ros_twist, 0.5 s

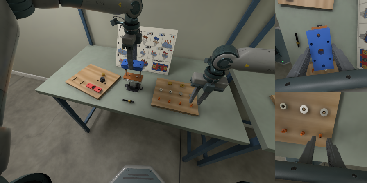R 485 -290 925, -1 0 -100, -24 -97 0, 30. L 646 45 1038, 0 0 -100, 97 -23 0, 58. Base. Head 2 49. Camera 134 1 1400, 65 2 -76, 3 -100 0

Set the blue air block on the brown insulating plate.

right_twist: {linear: {x: 0.000, y: 0.000, z: 0.000}, angular: {x: 0.00, y: 0.00, z: 0.00}}
right_gripper: {position: 0.030}
left_twist: {linear: {x: 0.001, y: 0.001, z: -0.049}, angular: {x: -0.01, y: 0.00, z: 0.00}}
left_gripper: {position: 0.048}
cmd_vel: {linear: {x: 0.000, y: 0.000}, angular: {z: 0.000}}
head: {pan: 0.00, tilt: 0.00}
